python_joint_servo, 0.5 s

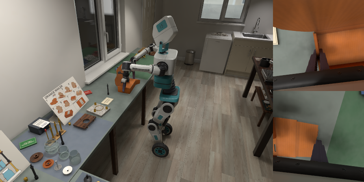R joints 89 48 -111 98 -97 72 -126, 458 -278 15, 0 -9 -100, -3 -100 9, 0. L joints 100 21 -122 100 -95 59 -102, 467 91 35, 15 0 -99, -3 -100 -1, 9. Torso joints 353. Base. Camera -145 1741 1064, 23 -83 -51, -96 -28 1
right.servo_j([1.549, 0.840, -1.944, 1.719, -1.701, 1.260, -2.196])
right.gripper.move(0.000)
left.servo_j([1.742, 0.372, -2.135, 1.748, -1.658, 1.022, -1.775])
left.gripper.move(0.009)
torso.move(0.353)
base.move(0.000, 0.000, 0.000)

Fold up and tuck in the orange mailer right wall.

right.servo_j([1.605, 0.864, -1.890, 1.753, -1.623, 1.310, -2.216])
left.servo_j([1.716, 0.369, -2.146, 1.736, -1.662, 1.002, -1.791])
left.gripper.move(0.004)
torso.move(0.352)
